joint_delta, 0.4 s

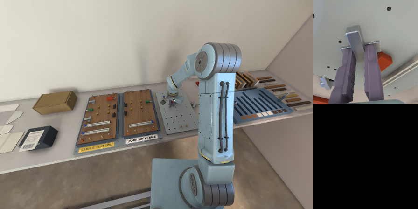R joints -3 35 12 109 -23 43 41, 536 97 64, 0 0 -100, 51 86 0, 12. Torso joints 488. Base. Head 2 49. Camera 17 187 656, 65 2 -76, 3 -100 0

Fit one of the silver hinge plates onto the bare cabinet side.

R517510599497403523263488 E500500
